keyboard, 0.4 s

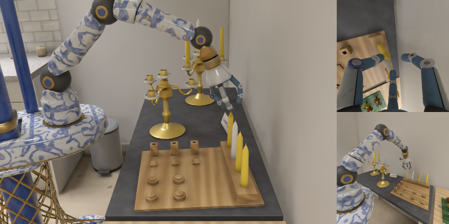R 192 447 1067, 39 92 -8, 69 -35 -64, 45, tips 0 -31 146, 27 15 147, -26 15 147. Base. Camera 653, -2 40 92, 100 6 0

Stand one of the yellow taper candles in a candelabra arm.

> f72 w1 l1 x15 thumb 0 4 0 index -3 -3 0 middle 4 -2 0
